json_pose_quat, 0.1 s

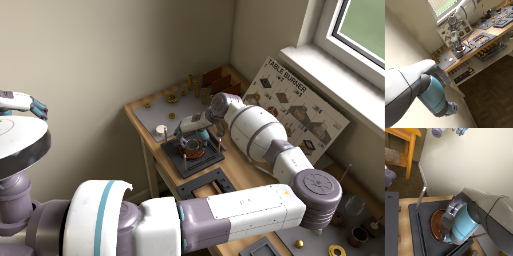R 593 -369 58, 0 1 -100, 23 97 1, 53, tips 22 20 153, 34 93 154, 9 93 154. L 501 170 257, 1 0 -100, -49 87 0, 58, tips 21 -19 153, 30 -97 154, 6 -97 155. Base. Camera -247 -382 1100, 66 1 -75, 1 -100 0
{"right": {"position": [0.593, -0.369, 0.058], "rotation": [0.002, 0.116, 0.993, 0.005], "gripper": 0.053, "thumb": [0.022, 0.020, 0.153], "index": [0.034, 0.093, 0.154], "middle": [0.009, 0.093, 0.154]}, "left": {"position": [0.501, 0.170, 0.257], "rotation": [0.003, -0.255, 0.967, -0.001], "gripper": 0.058, "thumb": [0.021, -0.019, 0.153], "index": [0.030, -0.097, 0.154], "middle": [0.006, -0.097, 0.155]}, "base": [0.000, 0.000, 0.000]}

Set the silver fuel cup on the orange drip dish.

{"right": {"position": [0.594, -0.368, 0.095], "gripper": 0.062, "thumb": [0.022, 0.017, 0.153], "index": [0.034, 0.099, 0.154], "middle": [0.009, 0.098, 0.154]}, "left": {"thumb": [0.022, -0.019, 0.153], "index": [0.030, -0.096, 0.155], "middle": [0.006, -0.097, 0.154]}}
